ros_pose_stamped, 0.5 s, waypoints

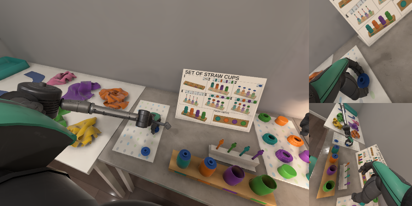R 433 -272 323, 3 0 -100, 38 92 1, 65, tips 15 7 125, 24 87 126, 7 86 125, -10 40 66, -21 39 60. L 458 235 21, 1 -1 -100, -99 -13 -1, 40, tips 15 -13 124, 24 -68 126, 6 -68 125, -10 -41 59, -21 -40 53. Base. Head 28 42. Camera 80 38 615, 64 34 -68, 46 -89 -1
right_pose: {position: {x: 0.4331, y: -0.2724, z: 0.3232}, orientation: {x: 0.194, y: 0.981, z: 0.003, w: 0.017}}
right_gripper: {position: 0.0647}
right_thumb: {thumb_x: 0.0147, thumb_y: 0.0067, thumb_z: 0.1246}
right_index: {index_x: 0.0242, index_y: 0.0866, index_z: 0.1257}
right_middle: {middle_x: 0.0068, middle_y: 0.0863, middle_z: 0.1253}
right_ring: {ring_x: -0.0097, ring_y: 0.0403, ring_z: 0.0663}
right_little: {little_x: -0.0209, little_y: 0.0389, little_z: 0.0598}
left_pose: {position: {x: 0.4581, y: 0.2345, z: 0.0212}, orientation: {x: -0.751, y: 0.660, z: -0.006, w: 0.002}}
left_gripper: {position: 0.0399}
left_thumb: {thumb_x: 0.0147, thumb_y: -0.0134, thumb_z: 0.1243}
left_index: {index_x: 0.0237, index_y: -0.0683, index_z: 0.1258}
left_middle: {middle_x: 0.0063, middle_y: -0.0683, middle_z: 0.1253}
left_ring: {ring_x: -0.0096, ring_y: -0.0409, ring_z: 0.0586}
left_little: {little_x: -0.0213, little_y: -0.0399, little_z: 0.0533}
base: {forward: 0.0000, left: 0.0000, turn_left: 0.000}
head: {pan: 0.483, tilt: 0.741}

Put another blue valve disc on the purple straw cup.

right_pose: {position: {x: 0.4331, y: -0.2721, z: 0.3229}, orientation: {x: 0.194, y: 0.981, z: 0.003, w: 0.017}}
right_gripper: {position: 0.0648}
right_thumb: {thumb_x: 0.0148, thumb_y: 0.0065, thumb_z: 0.1246}
right_index: {index_x: 0.0242, index_y: 0.0873, index_z: 0.1257}
right_middle: {middle_x: 0.0068, middle_y: 0.0865, middle_z: 0.1253}
right_ring: {ring_x: -0.0099, ring_y: 0.0406, ring_z: 0.0654}
right_little: {little_x: -0.0206, little_y: 0.0388, little_z: 0.0597}
left_pose: {position: {x: 0.4530, y: 0.2049, z: 0.0956}, orientation: {x: -0.738, y: 0.675, z: -0.004, w: 0.005}}
left_gripper: {position: 0.0251}
left_thumb: {thumb_x: 0.0156, thumb_y: -0.0204, thumb_z: 0.1243}
left_index: {index_x: 0.0231, index_y: -0.0632, index_z: 0.1248}
left_middle: {middle_x: 0.0062, middle_y: -0.0660, middle_z: 0.1248}
left_ring: {ring_x: -0.0106, ring_y: -0.0418, ring_z: 0.0577}
left_little: {little_x: -0.0213, little_y: -0.0409, little_z: 0.0524}
base: {forward: -0.0001, left: 0.0000, turn_left: 0.000}
